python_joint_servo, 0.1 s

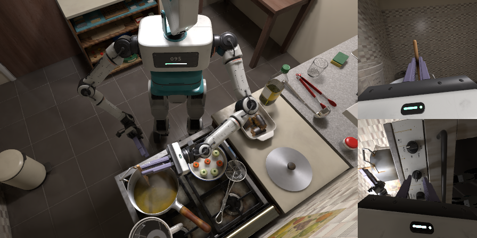R joints 31 52 -105 89 -97 -64 -101, 436 -185 795, 87 49 0, -15 26 -96, 40. L joints 65 19 -74 72 4 22 -116, 623 -130 1130, 35 -92 16, -93 -36 0, 11. Torso joints 399. Base. Camera 864 13 1978, -48 0 -88, 1 100 -1
right.servo_j([0.544, 0.899, -1.835, 1.552, -1.698, -1.115, -1.764])
right.gripper.move(0.040)
left.servo_j([1.136, 0.333, -1.296, 1.253, 0.063, 0.381, -2.031])
left.gripper.move(0.011)
torso.move(0.399)
base.move(0.000, 0.000, 0.000)

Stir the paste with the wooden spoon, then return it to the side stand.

left.servo_j([1.177, 0.216, -1.302, 1.050, 0.051, 0.450, -2.014])
left.gripper.move(0.000)
